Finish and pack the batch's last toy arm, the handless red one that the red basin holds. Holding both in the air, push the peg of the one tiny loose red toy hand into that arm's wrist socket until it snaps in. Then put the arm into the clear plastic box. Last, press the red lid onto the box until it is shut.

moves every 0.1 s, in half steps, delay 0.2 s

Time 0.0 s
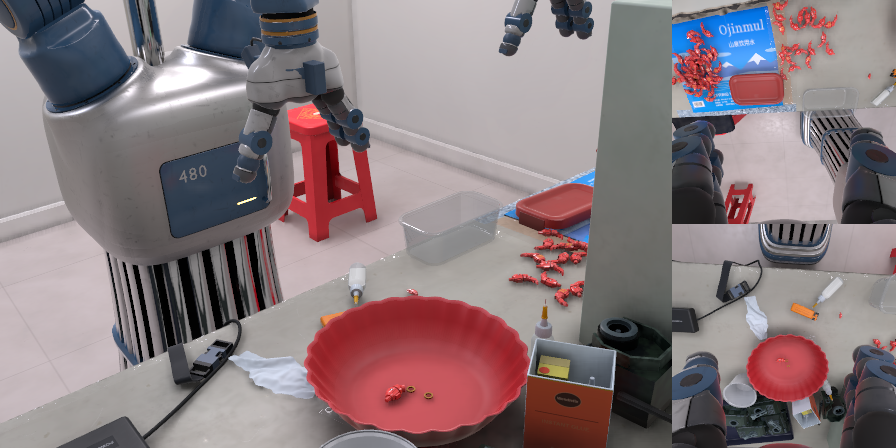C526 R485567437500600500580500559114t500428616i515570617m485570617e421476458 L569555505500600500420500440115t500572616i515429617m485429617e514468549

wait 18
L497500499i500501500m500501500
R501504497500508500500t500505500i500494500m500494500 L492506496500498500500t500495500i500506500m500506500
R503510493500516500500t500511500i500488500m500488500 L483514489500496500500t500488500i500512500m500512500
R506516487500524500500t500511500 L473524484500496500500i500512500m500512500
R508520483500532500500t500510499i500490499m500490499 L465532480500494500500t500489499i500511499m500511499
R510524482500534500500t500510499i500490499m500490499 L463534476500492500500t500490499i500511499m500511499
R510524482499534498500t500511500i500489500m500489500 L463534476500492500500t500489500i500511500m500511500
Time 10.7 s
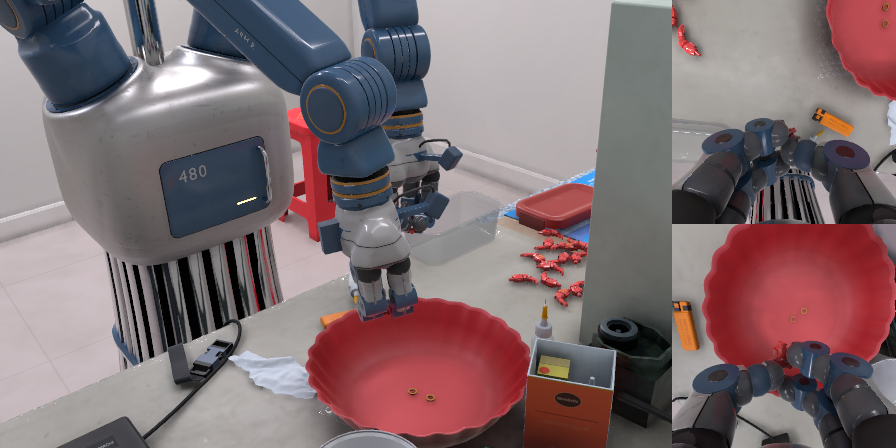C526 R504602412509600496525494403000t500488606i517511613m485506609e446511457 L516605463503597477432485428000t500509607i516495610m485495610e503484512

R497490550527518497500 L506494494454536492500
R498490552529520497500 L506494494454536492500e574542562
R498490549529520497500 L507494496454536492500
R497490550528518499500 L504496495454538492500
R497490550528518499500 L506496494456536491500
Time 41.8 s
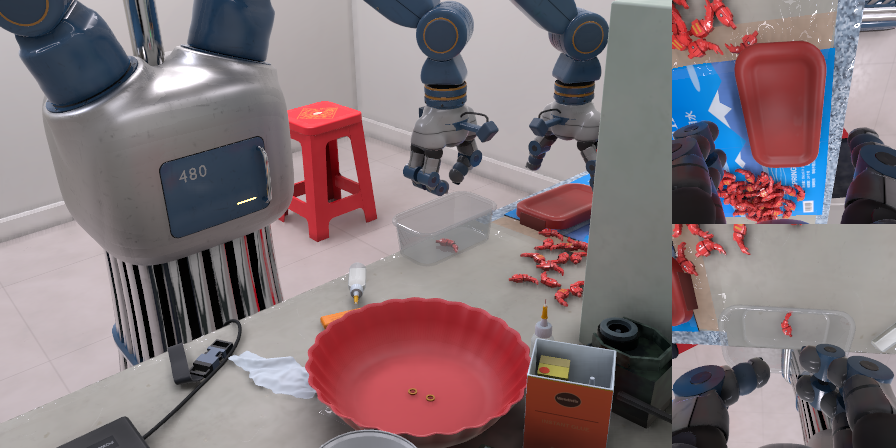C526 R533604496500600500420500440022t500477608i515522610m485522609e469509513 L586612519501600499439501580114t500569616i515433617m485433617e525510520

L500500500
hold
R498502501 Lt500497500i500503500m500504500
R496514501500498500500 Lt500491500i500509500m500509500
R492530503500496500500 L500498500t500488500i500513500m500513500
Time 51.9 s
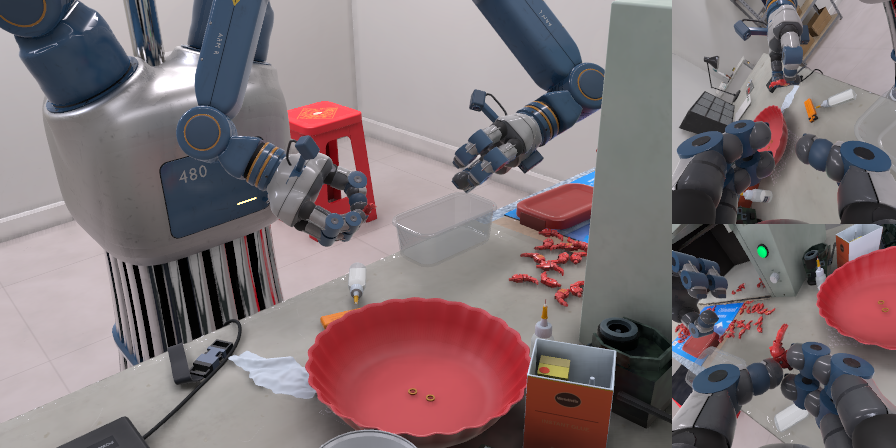C526 R498599457586547479457544421000t500488608i516511612m485508610e468505504 L535592469417528451484573567018t500521608i515480609m485481609e532523528

L434506455480514513500
L445504467488508508500
R500500500 L457502478
L467502486
L476502489
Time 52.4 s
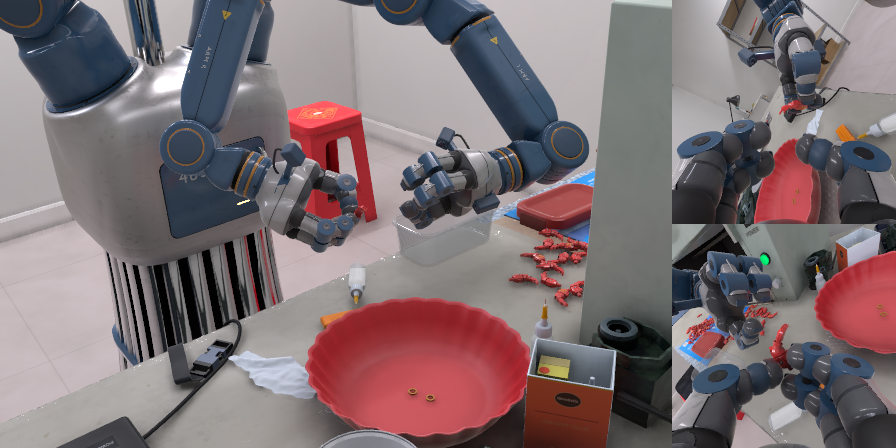C526 R496599455588543482461546420000t500487608i516511612m485508610e467508498 L517594455409508460484583554018t500521608i515480609m485481609e525539519

L485500495
L494500499
hold
hold
L498498501
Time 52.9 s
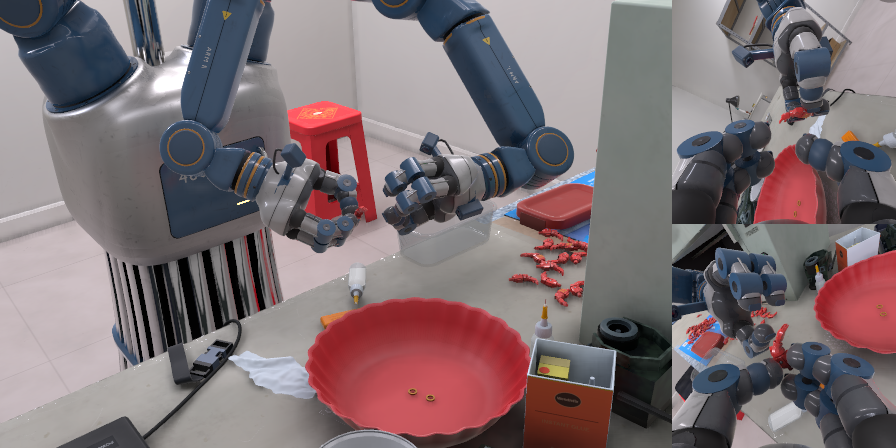C526 R496599455588543482461546420000t500487608i516511612m485508610e467508498 L512594453409508460483583554018t500521608i515480609m485481609e524537516

L493498497498502497500
Ri497495497 L490496492494504494500
L487498492493506493500
L484500494493506493500e499500496
L482502495
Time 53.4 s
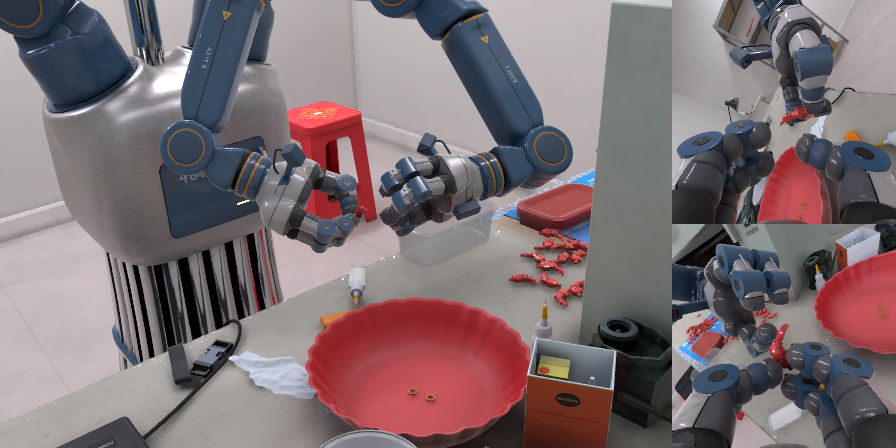C526 R496599455588543482461546420000t500487608i516511612m485508610e467508498 L511594452408509462487585552018t500521608i515480609m485481609e523536516

L485500495
L488500496
L488500496
L489500498
L493498500
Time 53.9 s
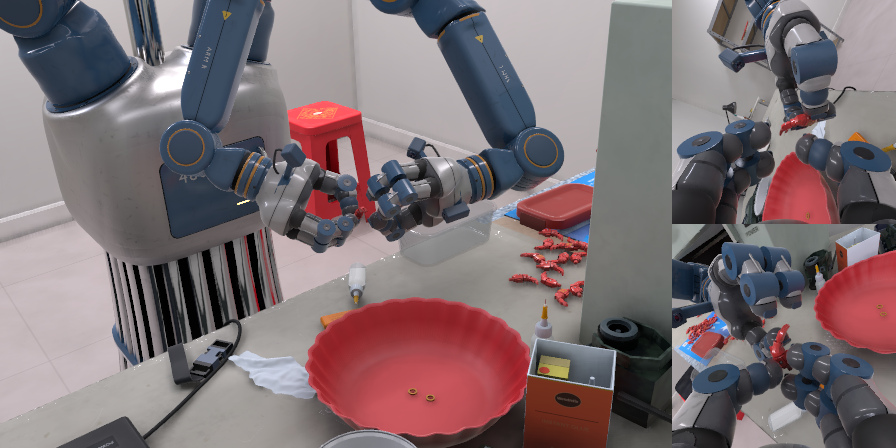C526 R496599455588543482461546420000t500487608i516511612m485508610e467508498 L507595450408511463490586550018t500521608i515480609m485481609e523535515

L496498501
hold
L498500501
hold
hold
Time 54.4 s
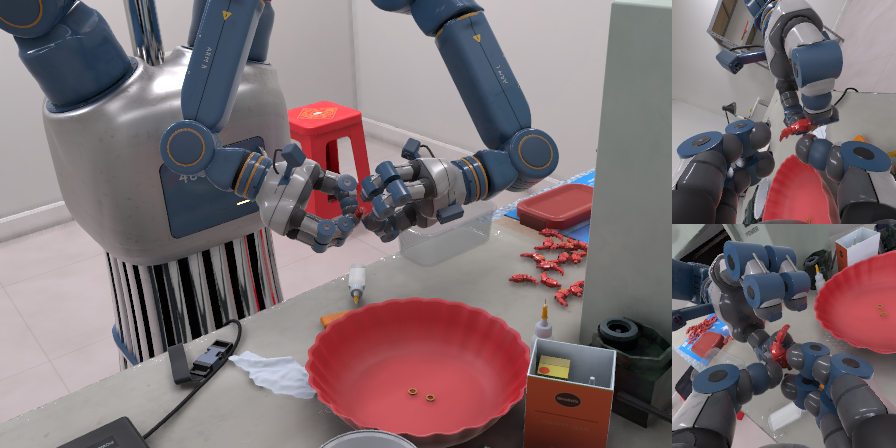C526 R496599455588543482461546420000t500487608i516511612m485508610e467508498 L505595450408511463490586550018t500521608i515480609m485481609e522534514

hold
L500498500t500495500i500504500m500505500
hold
Lt500495500i500504500
Lt500495500i500505500m500506501
Lt500495500i500505501m500506503
Lt500495500i500506502m500506502
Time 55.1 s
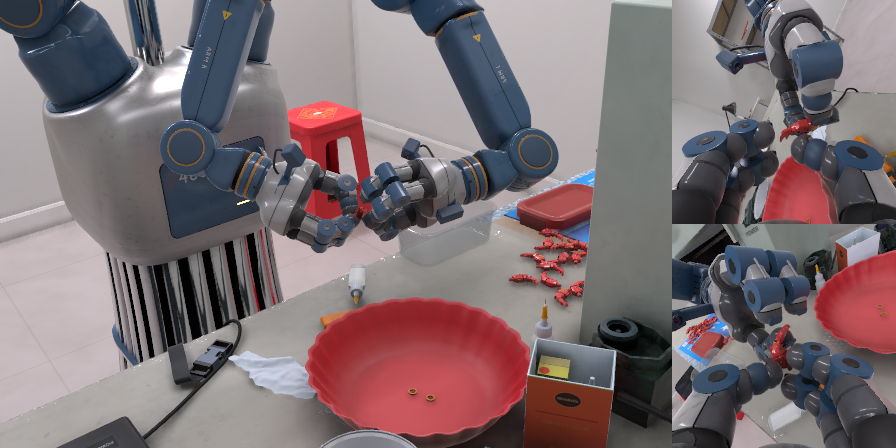C526 R496599455588543482461546420000t500487608i516511612m485508610e467508498 L505594450408511463490586550010t500517608i515484609m485485609e522534514

Lt500494499i500506502m500507500
Lt500495500i500507501
hold
Lt500499499i500502500m500501500
Lt500496497i500503498m500503498
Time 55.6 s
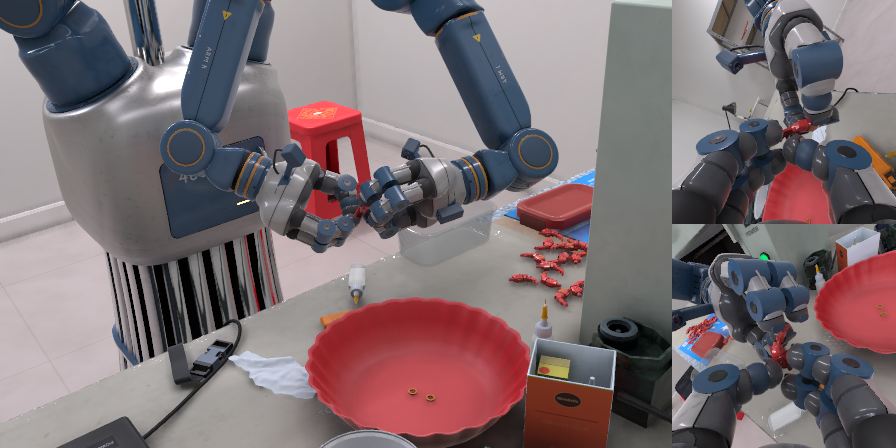C526 R496599455588543482461546420000t500487608i516511612m485508610e467508498 L505594450408511463490586550000t500510608i515491612m485492611e522534514

Lt500494496i500505497m500505497
Lt500496497i500504497m500504497
Lt500498499i499502499m500501499
Lt500498499i499502499
L500500500m500501500
